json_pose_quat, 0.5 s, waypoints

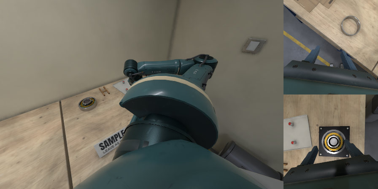R 182 -525 135, -16 -39 -91, -92 39 0, 86. L 454 257 149, 43 -9 -90, -18 -98 1, 68. Base. Head -73 40. Camera 54 -82 502, 23 -74 -64, -96 -29 0
{"right": {"position": [0.182, -0.525, 0.135], "rotation": [0.179, 0.540, -0.814, 0.119], "gripper": 0.086}, "left": {"position": [0.454, 0.257, 0.149], "rotation": [0.024, 0.970, -0.089, 0.224], "gripper": 0.068}, "base": [0.000, 0.000, 0.000], "head": [-1.272, 0.690]}

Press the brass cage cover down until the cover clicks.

{"right": {"position": [0.242, -0.467, 0.157], "rotation": [0.180, 0.542, -0.812, 0.119], "gripper": 0.110}, "left": {"position": [0.455, 0.258, 0.149], "rotation": [0.024, 0.970, -0.088, 0.225]}, "head": [-1.269, 0.690]}
